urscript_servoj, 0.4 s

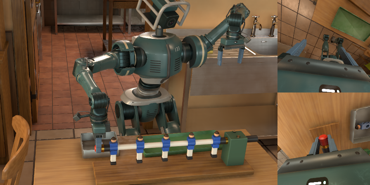R joints 102 57 -111 57 -79 84 -79, 532 -510 138, 1 -1 -100, -97 22 -1, 27. L joints -14 136 43 110 139 -91 44, 345 234 372, 0 0 -100, 0 -100 0, 110. Torso joints 362. Base. Camera 1869 -974 984, -83 39 -39, 41 91 5
servoj([1.7818, 0.9949, -1.9329, 0.9889, -1.3782, 1.4707, -1.3794]) # right
rq_move(194) # right
servoj([-0.2469, 2.3763, 0.7455, 1.9237, 2.4210, -1.5873, 0.7749]) # left
rq_move(0) # left
set_torso([0.362])
set_base([0.000, 0.000, 0.0000])

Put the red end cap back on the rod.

servoj([1.7782, 0.9929, -1.9298, 0.9735, -1.3697, 1.4754, -1.3930]) # right
rq_move(158) # right
set_base([0.000, 0.000, -0.0013])
